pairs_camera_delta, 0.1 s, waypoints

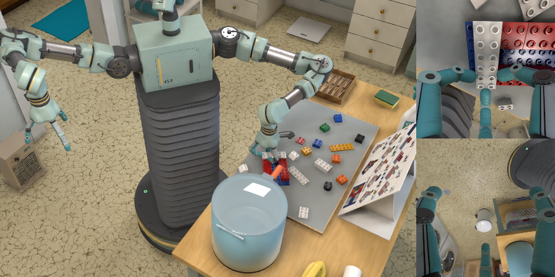R -512 -13 1515, 2 68 73, 96 -21 18, 142, tips 0 -82 147, 71 41 147, -71 41 147. L 229 69 1833, 1 67 74, 54 62 -57, 31, tips 0 27 132, 20 -13 133, -17 -10 131. Base. Camera 1426, -1 -69 -73

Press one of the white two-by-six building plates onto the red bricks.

R: position x=+0 y=+0 z=+0 rotation rx=-0.1 ry=+0.0 rz=+0.0 | L: position x=+0 y=+3 z=+3 rotation rx=+0.1 ry=-0.1 rz=+0.1 grip=-15 thumb thumb_x=+0 thumb_y=-7 thumb_z=-3 index index_x=-7 index_y=+9 index_z=-6 middle middle_x=+3 middle_y=+2 middle_z=-2 | base forward=+0 left=+0 turn_left=+0.0
